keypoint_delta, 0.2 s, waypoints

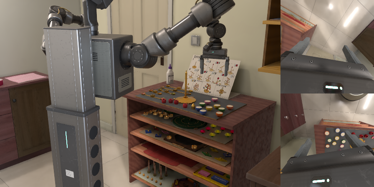R 363 348 1494, 0 100 0, -88 0 47, 110. L -327 404 2071, 0 100 0, -88 0 47, 110. Base. Camera 619, 0 29 96, 100 2 0

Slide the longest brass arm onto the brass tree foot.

R500500500 L500500500 B503500483
